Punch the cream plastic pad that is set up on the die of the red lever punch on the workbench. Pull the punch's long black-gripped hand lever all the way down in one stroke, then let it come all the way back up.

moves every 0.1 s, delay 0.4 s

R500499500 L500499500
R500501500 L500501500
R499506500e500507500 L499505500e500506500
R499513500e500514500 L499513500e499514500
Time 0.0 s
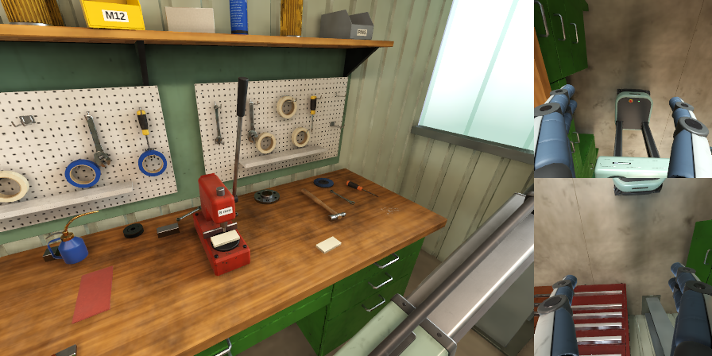C527 R680624277500600500452500588126t500425646i512574647m488574647e659572265 L639615351500600500548500412126t500575645i512426647m488426647e619564340

R499520500e500521500 L499520499e499521499
R500527500e500527500 L500527500e500528500
R500530500e500531500 L500530499e500531500
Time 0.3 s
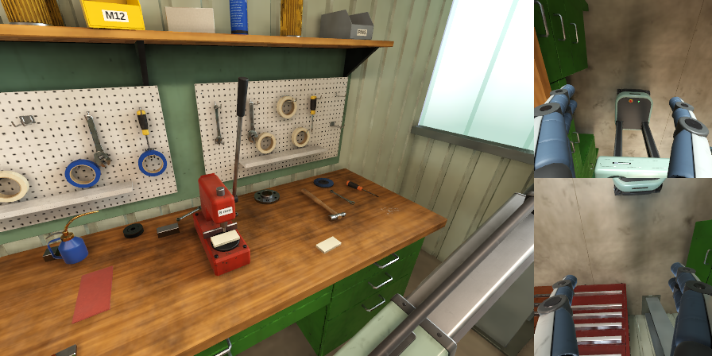C527 R680625277500600500452500588126t500425646i512574647m488574647e659573265 L639615351500600500548500412126t500575645i512426647m488426647e619564341

R500531500e500532500 L500531500e500532500
R500530500e500530500 L500530500e500531500
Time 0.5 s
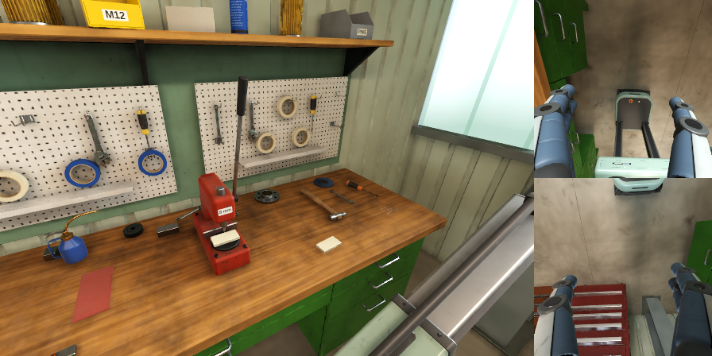C527 R680627277500600500452500588126t500425646i512574647m488574647e659576265 L639617351500600500548500412126t500575645i512426647m488426647e619567341

R499529500e500530500 L500529500e500530500
R499528499e500529500 L500528500e500529500
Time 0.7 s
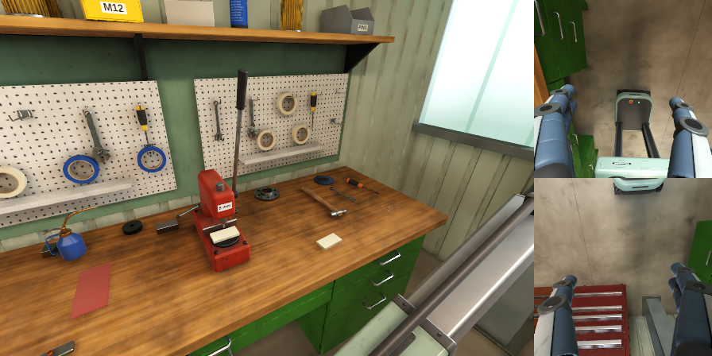C526 R682625274500600500452500588126t500425646i512574647m488574647e662574263 L641615349500600500548500412126t500575645i512426647m488426647e621566338

R499525499e500526500 L499525500e499526499
R500523500e500524500 L499524500e500525500
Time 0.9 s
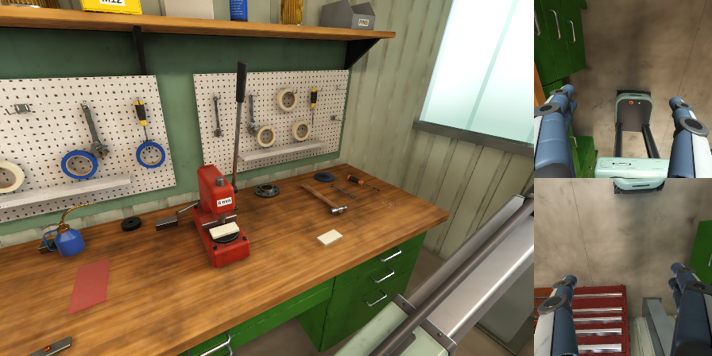C526 R679625273500600500453500588126t500425646i512574647m488574647e658574262 L639615348500600500547500412126t500575645i512426647m488426647e619566337

R500523500e500524500 L499523500e500524500
R500522500e500523500 L500523500e500524500
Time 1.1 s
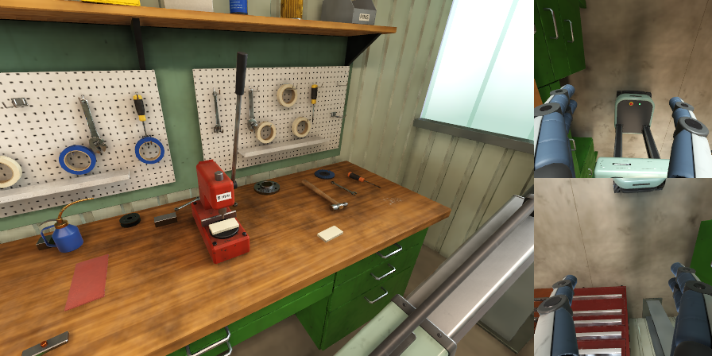C526 R680628280500600500452500587126t500425646i512574647m488574647e660577268 L639619354500600500548500413126t500575645i512426647m488426647e619569343

R500524500e500525500 L500524500e500525500
R500525500e500526500 L500525499e500526500
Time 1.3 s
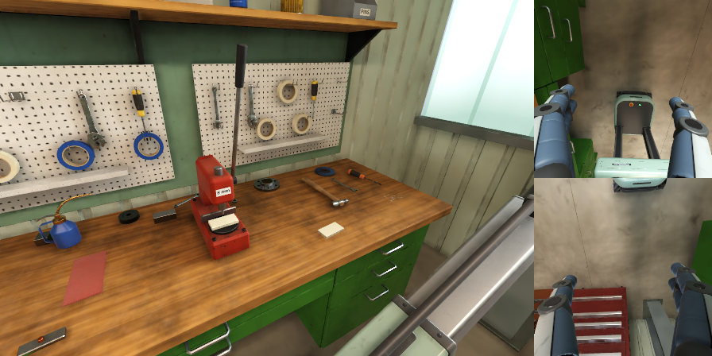C527 R675626272500600500453500588126t500425646i512574647m488574647e655575261 L636616348500600500547500412126t500575645i512426647m488426647e615566337

R500525500e500526500 L500525499e500526500
R499521500e500523500 L500521499e500522500
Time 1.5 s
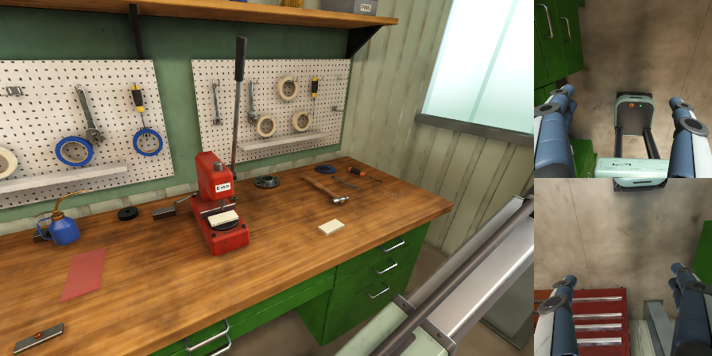C527 R681626274500600500453500588126t500425646i512574647m488574647e661575263 L642616349500600500547500412126t500575645i512426647m488426647e621566338

R499514499e500516500 L500514500e500516500
L499506500
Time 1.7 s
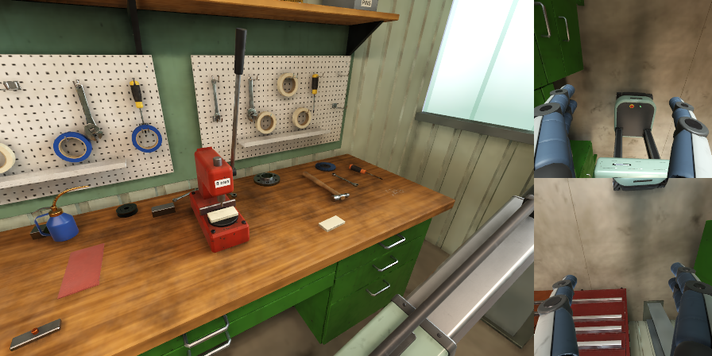C526 R681622276500600500454500589126t500425646i512574647m488574647e660571265 L642613351500600500546500411126t500575645i512426647m488426647e621563341

R500502500 L499502500
R500500500
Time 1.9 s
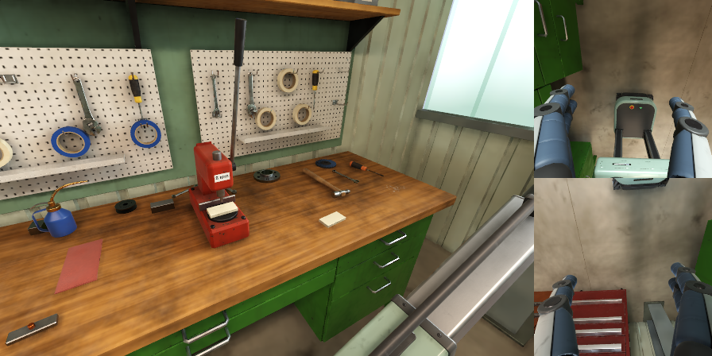C527 R682627274500600500452500588126t500425646i512574647m488574647e661576263 L641618349500600500548500412126t500575645i512426647m488426647e621568338

hold
hold
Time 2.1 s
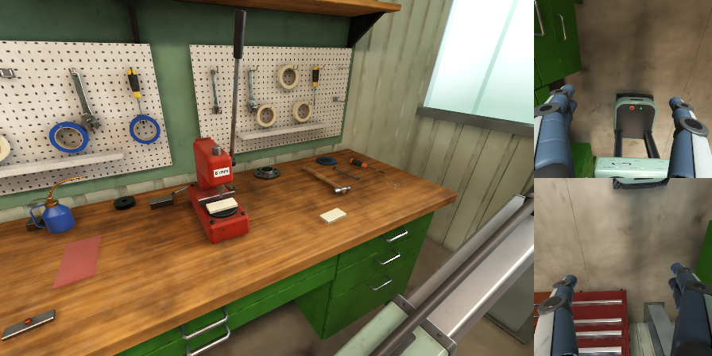C526 R679624272500600500454500589126t500425646i512574647m488574647e658572261 L639614348500600500546500411126t500575645i512426647m488426647e619563337

hold
L492494503502500498500t500494500i500507500m500507500
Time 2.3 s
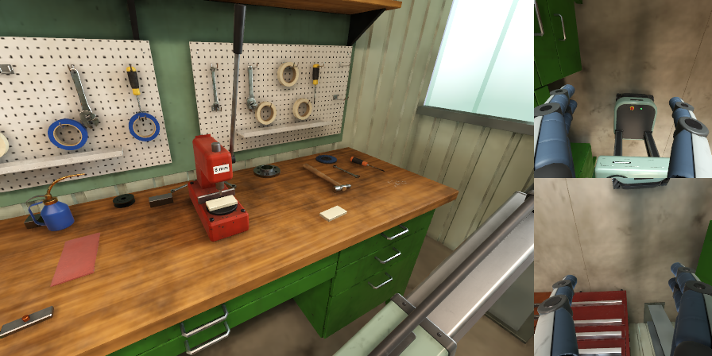C526 R680621273500600500454500589126t500425646i512574647m488574647e659569262 L640611348500600500546500411126t500575645i512426647m488426647e620560338

L482489506504501495500t500488500i500512500m500512500
L468482512507501491500t500488500i500512500m500512500
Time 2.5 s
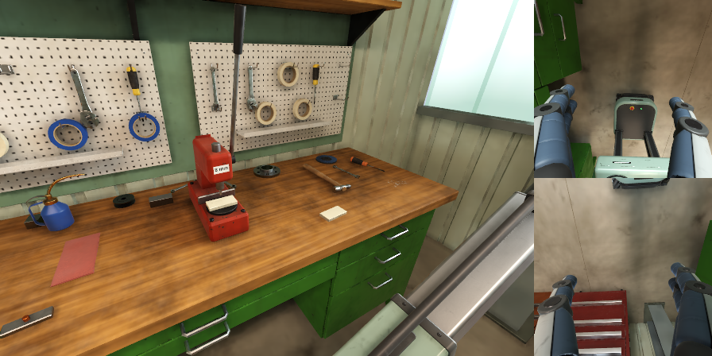C526 R680621273500600500454500589126t500425646i512574647m488574647e659569262 L640611348500600500546500411126t500575645i512426647m488426647e620561338

L458478516509501488500t500490500i500511500m500511500
L449475522511500486500t500493500i500511500m500511500
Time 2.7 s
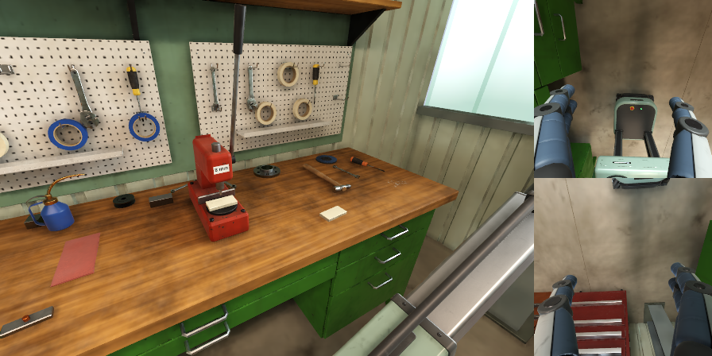C526 R680621273500600500454500589126t500425646i512574647m488574647e659569262 L640611349500600500546500411126t500574646i512427647m488427647e620560338

L444476525511500486500t500495500i500511500m500511500
L440478527511500486500t500495500i500511500m500511500
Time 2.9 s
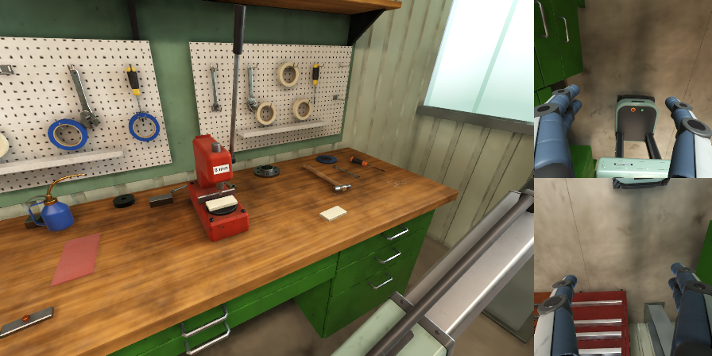C526 R680621273500600500454500589126t500425646i512574647m488574647e659569262 L636609350505600504546501411111t500565646i512437647m488437647e613559337

L439479527511500486500t500494500i500511500m500511500
L438481527511499486500t500492500i500504500m500504500
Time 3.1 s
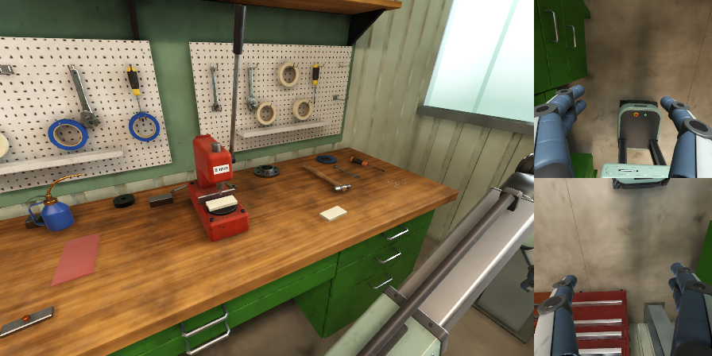C526 R680621273500600500454500589126t500425646i512574647m488574647e659569262 L628604354513599510546503411101t500560646i512442647m488442647e601556337

L438483527510499486500t500491500i500504500m500504500
L438484527510499487500t500491500i500503500m500503500
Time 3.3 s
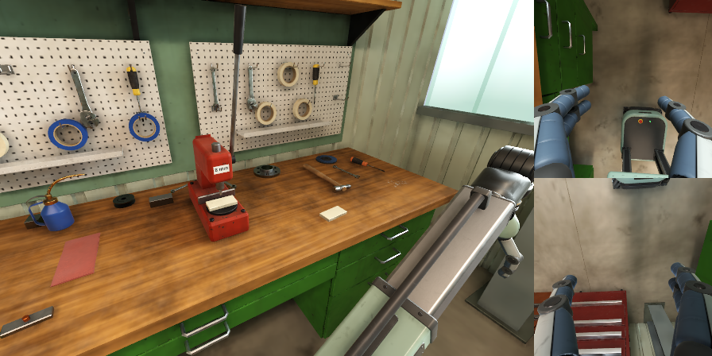C526 R680621273500600500454500589126t500425646i512574647m488574647e659569262 L618601359522596516546504411091t500557646i512449647m488449647e588555337

L438485527510498487500t500501500
L437484526510498487500t500493500i500510499m500510499
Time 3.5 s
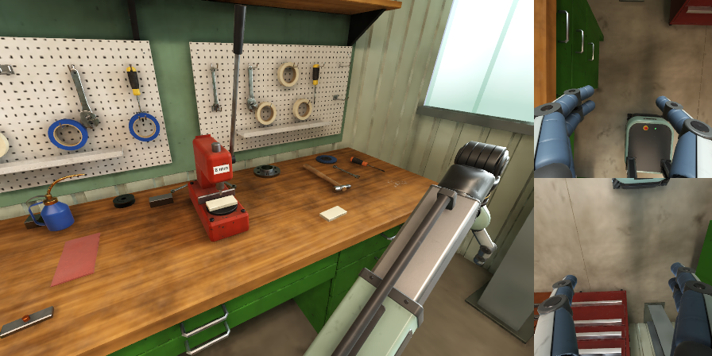C526 R680621273500600500454500589126t500425646i512574647m488574647e659569262 L608597364530593522547506412082t500553646i512454647m488454647e574555337

L437484524510497487500t500498500i500501500m500501500
L437483523511497487500t500496499i500499500m500499500
